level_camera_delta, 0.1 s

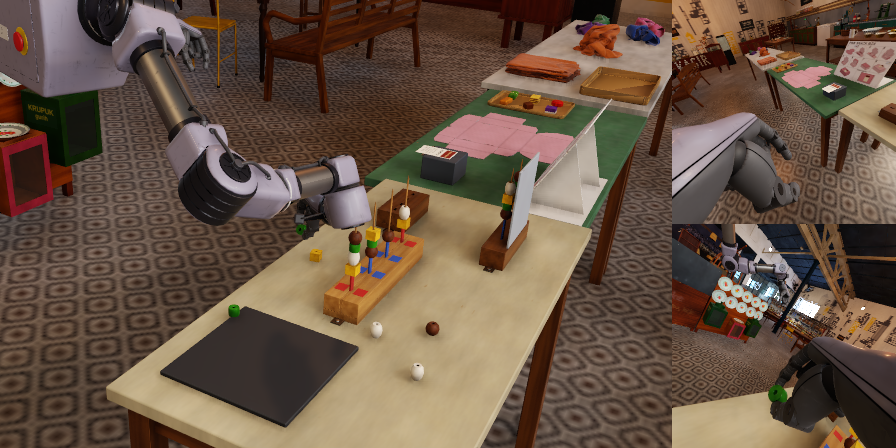R -26 685 1416, -23 88 41, -22 -45 86, 8, tips 14 30 124, 22 61 125, 5 45 63, -12 43 56, -28 40 51. L -352 524 2071, 28 93 -25, -56 -6 -82, 18, tips 15 -24 124, 22 -69 126, 5 -44 74, -11 -40 66, -27 -38 59. Base. Camera 857, 2 43 90, 100 -6 0

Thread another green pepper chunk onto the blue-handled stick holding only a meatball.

R520481509497513514492t501507498i499492497m500500500r500500500l500500500 L500500500500500500501t500500500i500500500m500500500r500500500l500500500 B500500500
